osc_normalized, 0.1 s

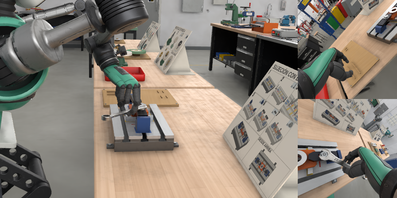R 388 -136 109, -4 -7 -100, 55 -83 4, 12, tips 16 33 124, 25 60 126, 6 61 126, -10 43 56, -22 42 51. L 476 398 194, 1 0 -100, -86 51 -1, 17, tips 15 -25 124, 15 -69 125, 6 -43 74, -10 -40 66, -21 -39 60. Base. Camera 32 -1099 437, 39 88 -27, 92 -39 4

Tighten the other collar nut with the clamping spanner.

[0.000, 0.000, 0.000, 0.000, 0.000, 0.000, 0.99, 0.000, 0.000, 0.000, 0.000, 0.000, 0.000, 0.000, 0.000, 0.000, 0.000, 0.000, 0.000, 0.000, 0.000, 0.000, 0.000, 0.000, 0.000, 0.000, 0.000, 0.000, 0.65, 0.000, 0.000, 0.000, 0.000, 0.000, 0.000, 0.000, 0.000, 0.000, 0.000, 0.000, 0.000, 0.000, 0.000, 0.000, 0.000, 0.000, 0.000]
